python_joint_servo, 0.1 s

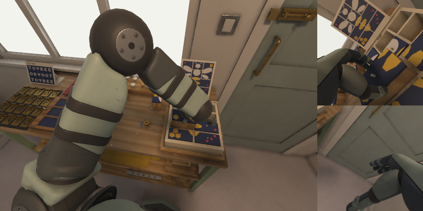R joints 153 -12 -61 123 -57 -9 -17, 430 -358 261, 0 0 -100, 100 0 0, 81, tips 13 -10 103, 18 89 104, 3 90 105, -11 90 102. L joints 139 -5 40 113 51 3 30, 503 85 144, 3 8 -100, -96 -27 -5, 49, tips 13 -8 104, 20 -70 105, 5 -70 105, -8 -36 47. Torso joints 699. Base. Head 26 49. Camera 125 33 630, 59 29 -75, 44 -90 0
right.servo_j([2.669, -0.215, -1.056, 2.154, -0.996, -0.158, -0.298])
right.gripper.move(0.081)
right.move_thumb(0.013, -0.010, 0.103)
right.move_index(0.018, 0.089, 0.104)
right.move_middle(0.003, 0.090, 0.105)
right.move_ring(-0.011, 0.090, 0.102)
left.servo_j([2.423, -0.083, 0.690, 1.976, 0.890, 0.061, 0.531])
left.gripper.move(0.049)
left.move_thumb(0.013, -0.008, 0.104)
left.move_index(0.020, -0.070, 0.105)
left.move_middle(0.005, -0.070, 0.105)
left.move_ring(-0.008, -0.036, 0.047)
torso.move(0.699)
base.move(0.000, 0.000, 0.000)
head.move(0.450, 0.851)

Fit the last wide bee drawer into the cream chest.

left.servo_j([2.417, -0.073, 0.687, 1.974, 0.881, 0.064, 0.526])
left.gripper.move(0.034)
left.move_thumb(0.014, -0.023, 0.103)
left.move_index(0.019, -0.062, 0.105)
left.move_middle(0.005, -0.061, 0.104)
